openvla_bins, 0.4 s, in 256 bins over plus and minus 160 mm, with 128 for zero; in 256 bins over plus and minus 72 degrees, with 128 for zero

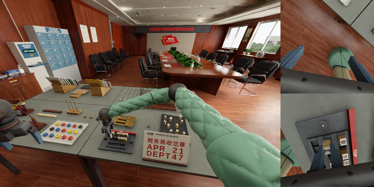R -242 323 774, 0 88 48, 14 -48 87, 15. L -562 246 475, 0 87 48, 96 -14 25, 110. Camera 741, 1 -88 -48

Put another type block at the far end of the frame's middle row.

129 145 137 128 128 128 0 128 128 128 128 128 128 255
